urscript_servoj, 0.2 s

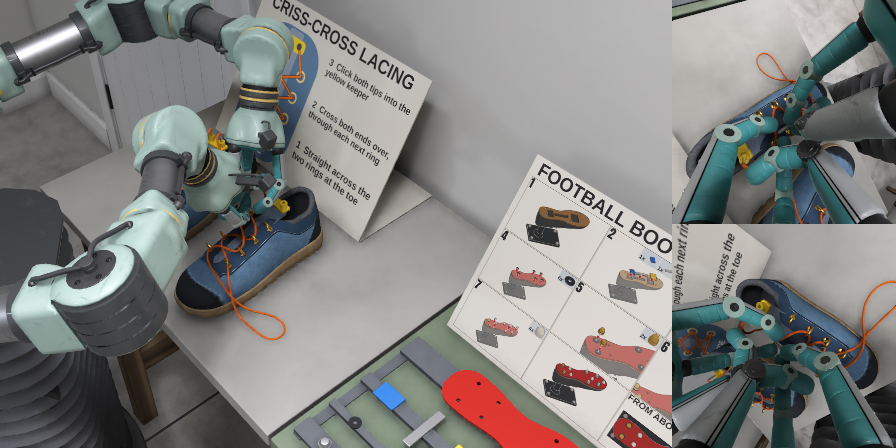R joints 109 20 -96 106 -113 74 31, 514 45 140, 33 35 -88, -71 -52 -48, 7, tips 0 24 114, 5 1 145, -5 1 145. L joints 102 29 -93 80 -82 95 -122, 526 59 136, -19 -48 -86, -75 -49 44, 25, tips 0 -29 102, 15 -8 145, -14 -8 145. Torso joints 204. Base. Camera 533 -887 1000, 10 71 -70, 99 -14 0
servoj([1.9029, 0.3476, -1.6788, 1.8518, -1.9723, 1.2999, 0.5456]) # right
rq_move(242) # right
set_thumb([0.000, 0.024, 0.114]) # right
set_index([0.005, 0.001, 0.145]) # right
set_middle([-0.005, 0.001, 0.145]) # right
servoj([1.7737, 0.5063, -1.6229, 1.3896, -1.4274, 1.6534, -2.1311]) # left
rq_move(211) # left
set_thumb([0.000, -0.029, 0.102]) # left
set_index([0.015, -0.008, 0.145]) # left
set_middle([-0.014, -0.008, 0.145]) # left
set_torso([0.204])
set_base([0.000, 0.000, 0.0000])

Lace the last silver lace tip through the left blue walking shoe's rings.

rq_move(225) # right
set_index([-0.013, -0.002, 0.134]) # right
set_middle([0.012, -0.003, 0.134]) # right
rq_move(218) # left
set_thumb([0.000, -0.028, 0.100]) # left
set_index([0.012, -0.007, 0.146]) # left
set_middle([-0.012, -0.007, 0.146]) # left
set_base([0.000, 0.000, -0.0002])
